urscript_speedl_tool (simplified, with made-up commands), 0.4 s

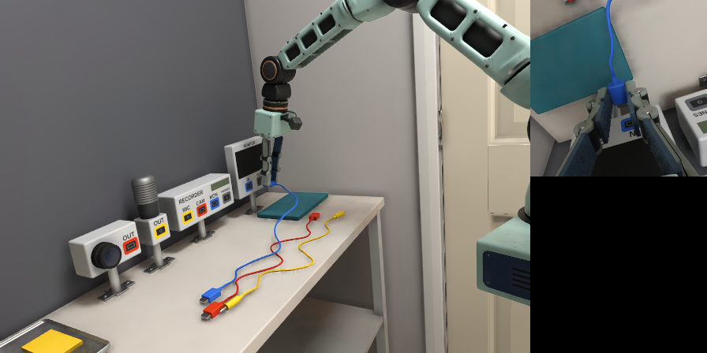R -18 244 1047, -19 97 15, -61 0 -79, 19. Camera 360, -3 23 97, 99 13 0

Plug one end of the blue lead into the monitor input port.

speedl(in_tool([-0.012, -0.005, 0.021, -0.05, 0.00, -0.21]), a=5)
rq_move(255)
